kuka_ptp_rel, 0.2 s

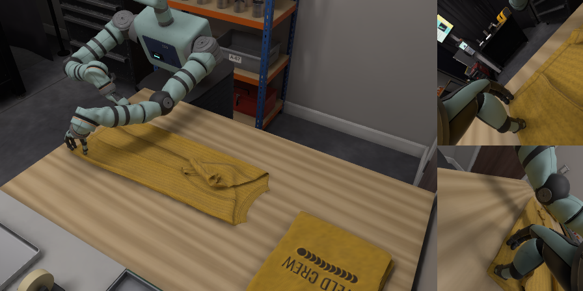R joints 79 31 -48 106 105 -90 12, 456 62 16, 0 0 -100, -9 100 0, 43, tips 12 12 104, 18 67 105, 3 67 105. L joints 88 20 -10 42 99 -112 -26, 694 80 22, 0 0 -100, -9 100 0, 42, tips 13 -12 105, 18 -67 105, 3 -67 105. Torso joints 111. Base. Camera 1249 1090 923, -62 -45 -65, -59 81 1

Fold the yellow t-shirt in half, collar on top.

R: GRIP(42.1)
L: PTP_REL {A1 -0.26, A2 -0.08, A3 -0.05, A4 0.21, A5 -0.14, A6 0.20, A7 -0.08}
L: GRIP(41.8)
L: SET_middle({middle_x 1.0, middle_y 0.2, middle_z 0.0})
